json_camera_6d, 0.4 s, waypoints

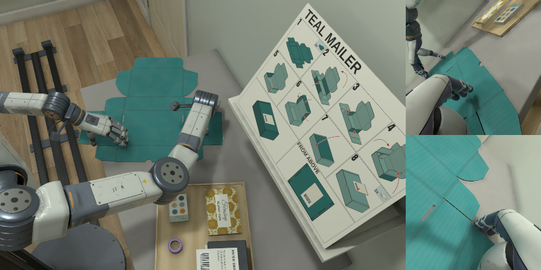R 15 -55 1330, 10 64 77, 2 -77 64, 96, tips 15 -12 123, 21 106 124, 4 106 125, -13 107 122, -28 104 102. L -330 30 1268, 17 56 81, -98 1 21, 96, tips 16 12 123, 21 -106 124, 4 -106 126, -13 -107 122, -28 -104 102. Base. Camera 1096, 0 -55 -83
{"right": {"position": [0.015, -0.055, 1.330], "rotation": [-0.995, 0.046, 0.092, 0.023, -0.770, 0.637], "gripper": 0.096, "thumb": [0.015, -0.012, 0.123], "index": [0.021, 0.106, 0.124], "middle": [0.004, 0.106, 0.125], "ring": [-0.013, 0.107, 0.122], "little": [-0.028, 0.104, 0.102]}, "left": {"position": [-0.330, 0.030, 1.268], "rotation": [-0.113, 0.825, -0.554, -0.978, 0.006, 0.207], "gripper": 0.096, "thumb": [0.016, 0.012, 0.123], "index": [0.021, -0.106, 0.124], "middle": [0.004, -0.106, 0.126], "ring": [-0.013, -0.107, 0.122], "little": [-0.028, -0.104, 0.102]}, "base": [0.000, 0.000, 0.000]}

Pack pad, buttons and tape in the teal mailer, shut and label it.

{"right": {"position": [0.013, -0.032, 1.316], "rotation": [-0.981, -0.081, 0.179, 0.177, -0.758, 0.627], "gripper": 0.096, "thumb": [0.015, -0.012, 0.123], "index": [0.021, 0.106, 0.124], "middle": [0.004, 0.105, 0.125], "ring": [-0.013, 0.107, 0.122], "little": [-0.028, 0.104, 0.102]}, "left": {"position": [-0.342, -0.002, 1.290], "rotation": [-0.112, 0.825, -0.554, -0.978, 0.006, 0.206], "gripper": 0.096, "thumb": [0.015, 0.012, 0.123], "index": [0.021, -0.106, 0.124], "middle": [0.004, -0.106, 0.126], "ring": [-0.013, -0.107, 0.122], "little": [-0.028, -0.104, 0.102]}, "base": [0.000, -0.001, 0.000]}
